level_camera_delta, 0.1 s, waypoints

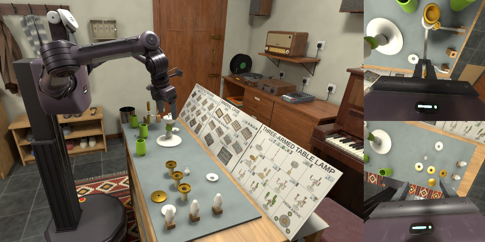R -55 344 842, 16 98 14, 66 0 -75, 80. L -126 529 1408, 3 100 2, -41 0 91, 10. Base. Camera 714, 1 41 91, 100 -1 0

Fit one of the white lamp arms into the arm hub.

R499500501 L503493485500527501491 B500500500
